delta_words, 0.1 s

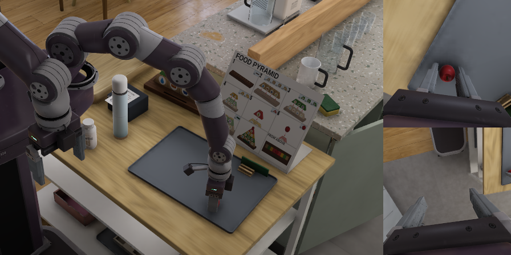R -218 852 819, 0 100 0, 67 0 74, 94. L 159 1260 1090, 0 100 0, 23 0 97, 40. Base. Camera 1284, 5 66 75, 100 -7 0

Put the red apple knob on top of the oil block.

R right 0 tipaway 0 L right 0 close 15 B500500500
